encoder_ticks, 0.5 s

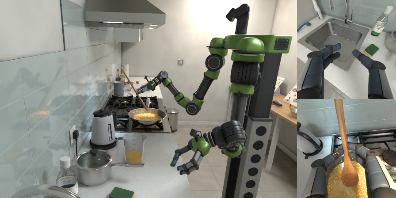R joints 28 13 121 61 -95 68, 618 -335 269, 85 0 -53, 0 -100 0, 8, tips 0 -15 145, 12 10 146, -12 11 146. L joints 63 4 126 62 -98 58, 442 568 237, 75 44 -50, 46 -88 -9, 28, tips 0 23 145, 12 -22 147, -12 -22 146. Torso joints 700. Base. Camera 574 1223 685, -2 -96 -29, -100 2 3
2368,2196,3429,2745,967,2825,8,0,-15,145,12,10,146,-12,11,146,2761,2097,3486,2756,932,2704,28,0,23,145,12,-22,147,-12,-22,146,700,0,0,2048

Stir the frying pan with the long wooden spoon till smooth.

2373,2206,3372,2744,987,2784,0,0,3,137,12,-7,138,-12,-6,138,2761,2097,3486,2755,932,2704,28,0,23,145,12,-22,147,-12,-22,146,700,0,0,2048
